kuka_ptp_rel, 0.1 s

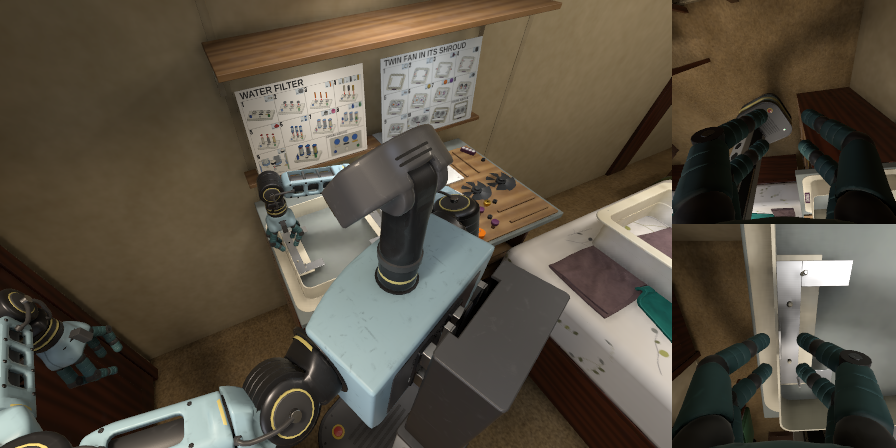R joints 77 22 -77 85 -103 99 -7, 499 -68 89, -2 -3 -100, -37 -93 4, 26, tips 19 -22 131, 19 21 131, -19 21 131, -19 -21 131. L joints 138 68 -143 83 -64 90 -24, 455 445 178, -9 -15 -98, 86 -50 0, 33, tips 19 25 131, 19 -24 131, -19 -24 131, -19 24 131. Torso joints 648. Base. Camera -98 257 828, 52 -47 -72, -71 -70 -6

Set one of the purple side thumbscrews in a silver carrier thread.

R: PTP_REL {A1 -1.97, A2 5.93, A3 3.12, A4 6.49, A5 1.80, A6 -2.09, A7 6.21}
R: GRIP(32.8)
L: GRIP(32.9)
